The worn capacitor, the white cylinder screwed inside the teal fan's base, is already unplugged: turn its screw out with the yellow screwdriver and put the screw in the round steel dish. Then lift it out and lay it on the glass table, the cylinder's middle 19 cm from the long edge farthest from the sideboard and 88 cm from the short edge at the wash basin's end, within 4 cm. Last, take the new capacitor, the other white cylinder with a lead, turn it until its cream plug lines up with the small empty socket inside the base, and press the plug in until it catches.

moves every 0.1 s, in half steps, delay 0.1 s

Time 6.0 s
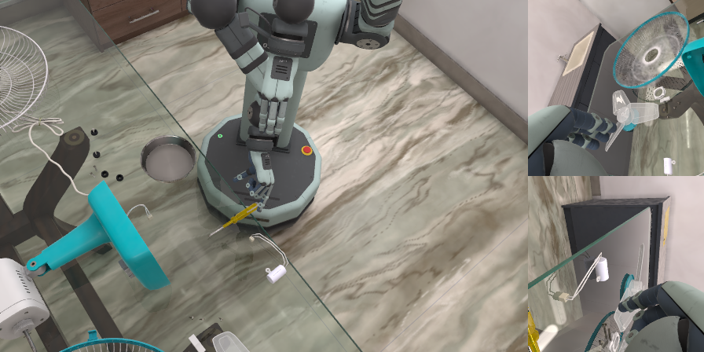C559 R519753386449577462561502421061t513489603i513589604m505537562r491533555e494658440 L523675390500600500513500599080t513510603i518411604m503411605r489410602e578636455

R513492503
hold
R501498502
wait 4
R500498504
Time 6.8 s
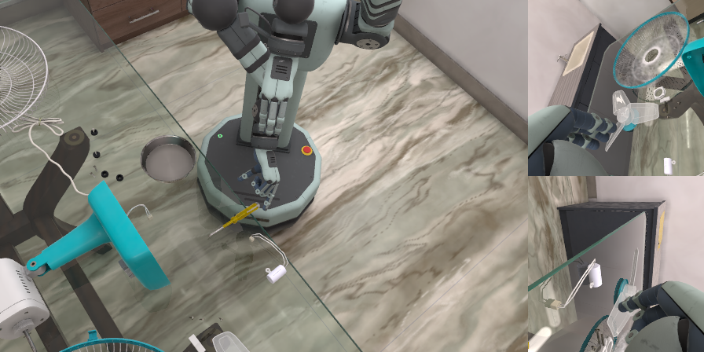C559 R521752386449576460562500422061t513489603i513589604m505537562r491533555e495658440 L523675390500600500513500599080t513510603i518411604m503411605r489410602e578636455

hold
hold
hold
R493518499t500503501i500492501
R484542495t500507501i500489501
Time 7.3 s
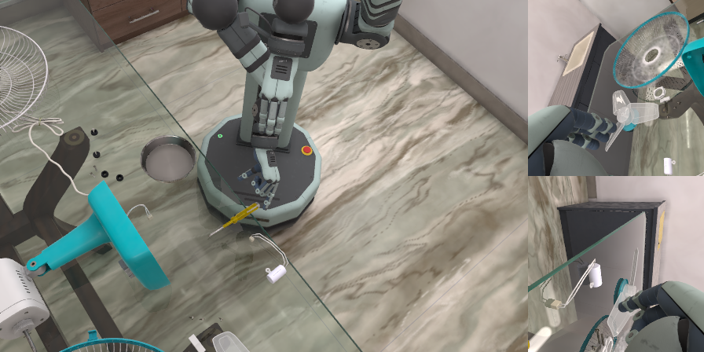C559 R521752386449576460562500422061t513489603i513589604m505537562r491533555e495658440 L523675390500600500513500599080t513510603i518411604m503411605r489410602e578636455

R476562492499498498500t500510501i500488501
R473570491t500511500i500489500
R479562493t500510500i500489500
R487550495t500510500i500495500
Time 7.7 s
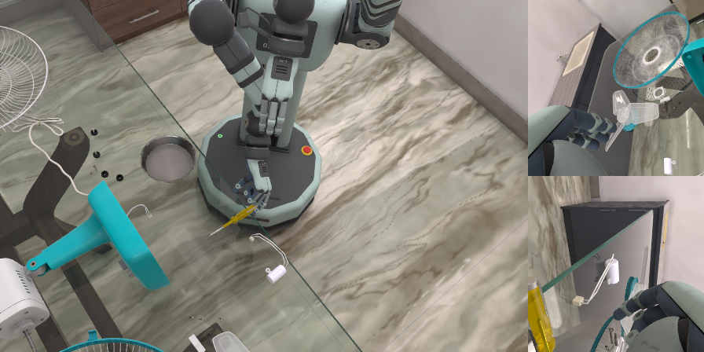C559 R517763384450577460563500422044t513500605i513575605m505537562r491533555e493666435 L523675390500600500513500599080t513510603i518411604m503411605r489410602e578636455

R493540499t500506500i500495500
R496536502t500504500
R501532502t500503500i500497500
R501528502t500504500
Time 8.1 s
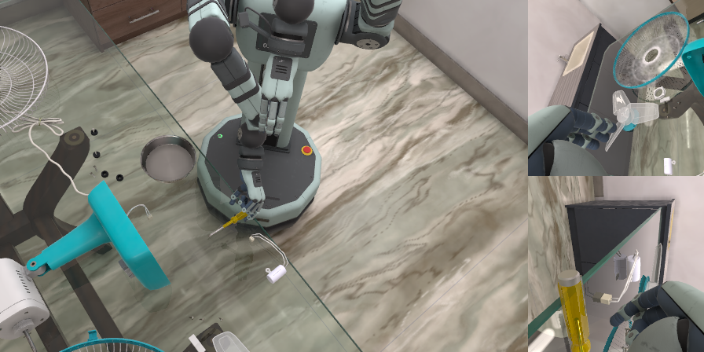C559 R515772383450577460563500422032t513508604i513568605m505537562r491533555e494673431 L523675390500600500513500599080t513510603i518411604m503411605r489410602e578636455

R501518502i500496500
R501506502t501517498i502482497m500500498r500501498
Rt500501500i500501500m501500500r500501500
Rm500500501r500500501
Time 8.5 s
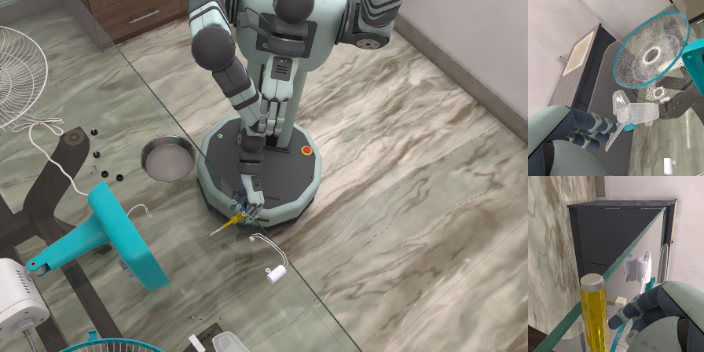C559 R515777383450577460563500422021t513515604i513560605m505537562r491534555e495677430 L523675390500600500513500599080t513510603i518411604m503411605r489410602e578636455

hold
hold
R501500502t500499500i500501500
R501504502
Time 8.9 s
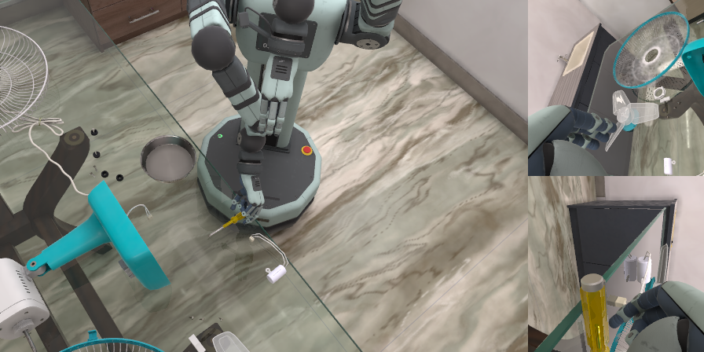C559 R515777383450577460563500422026t513513604i513566605m505537563r491534556e495677430 L523675390500600500513500599080t513510603i518411604m503411605r489410602e578636455

R499506503
R499504503
R501504502
R501506502
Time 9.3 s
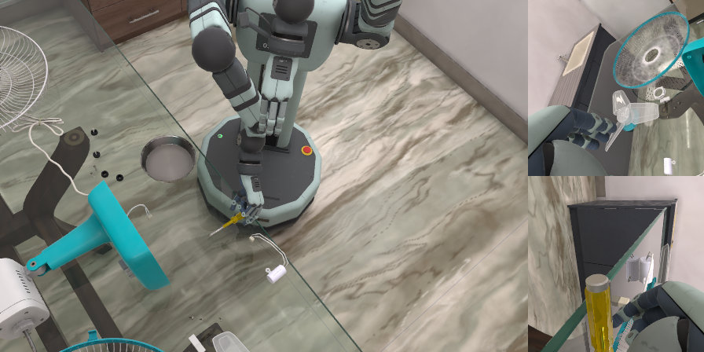C559 R515778383450577459563500422026t513513604i513566605m505537563r491534556e495678430 L523675390500600500513500599080t513510603i518411604m503411605r489410602e578636455

R501506502e494510496
R501506502
R499498503
R498496501
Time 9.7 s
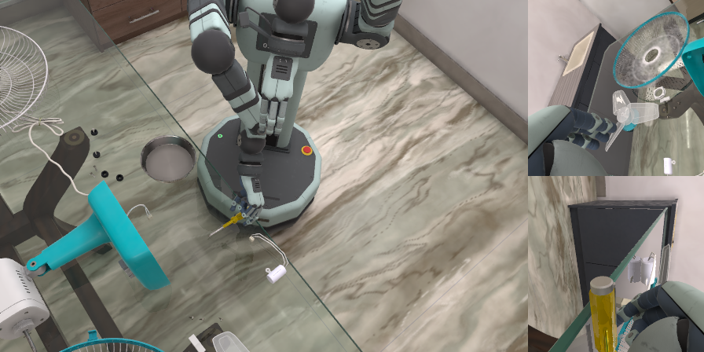C559 R515779383450577459563500422026t511513604i513566605m505537563r491534556e494679429 L523675390500600499513501599080t513510603i518411604m503411605r489410602e578636455

Rt502500500
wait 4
Rt500502500i500499500
Rt500505500i500495500
hold
